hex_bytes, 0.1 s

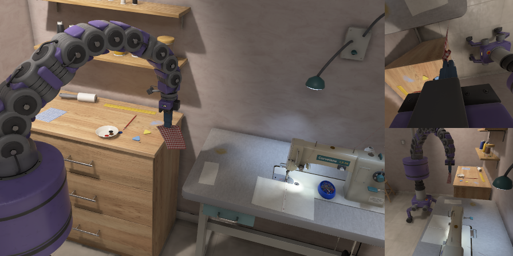R -58 705 1263, 1 100 0, -29 0 -96, 2. Base. Camera 953, 3 49 87, 100 -6 0

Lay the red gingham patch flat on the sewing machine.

8077FE803800800800FFF84D69C800
